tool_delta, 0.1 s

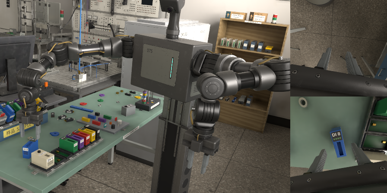R -489 661 1266, 0 100 0, 99 0 -14, 66. L 224 519 866, 0 100 0, 83 0 -56, 39. Base. Camera 761, 3 31 95, 100 -9 0

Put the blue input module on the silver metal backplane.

R500501523499500499484 L500500500 B500500500
